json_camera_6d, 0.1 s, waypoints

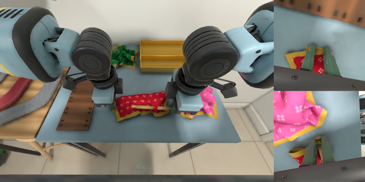R 121 55 372, 0 57 82, -6 82 -57, 11. L -84 41 401, 1 58 82, 0 -82 58, 20. Base. Head 0 54. Camera 365, 0 -58 -81
{"right": {"position": [0.121, 0.055, 0.372], "rotation": [0.998, 0.050, -0.030, -0.058, 0.818, -0.573], "gripper": 0.011}, "left": {"position": [-0.084, 0.041, 0.401], "rotation": [-1.000, 0.006, 0.006, -0.001, -0.817, 0.576], "gripper": 0.020}, "base": [0.000, 0.000, 0.000], "head": [0.002, 0.950]}

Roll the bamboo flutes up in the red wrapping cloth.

{"right": {"position": [0.119, 0.055, 0.372], "rotation": [0.998, 0.052, -0.028, -0.058, 0.822, -0.567], "gripper": 0.007}, "left": {"position": [-0.084, 0.042, 0.403], "rotation": [-1.000, 0.002, -0.001, -0.002, -0.823, 0.568], "gripper": 0.020}, "base": [0.000, 0.000, 0.000], "head": [-0.005, 0.949]}
